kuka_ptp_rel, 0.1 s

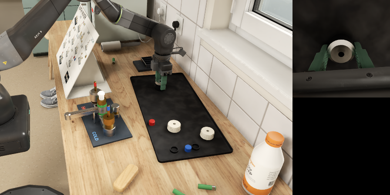R joints -10 62 54 0 64 9, 723 53 27, 0 0 -100, 2 -100 0, 48. Torso joints 542. Base. Camera 299 -918 670, 29 78 -56, 95 -32 4

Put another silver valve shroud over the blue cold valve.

PTP_REL {A1 0.03, A2 -0.87, A3 0.17, A4 0.00, A5 0.70, A6 -0.03}
GRIP(38.1)
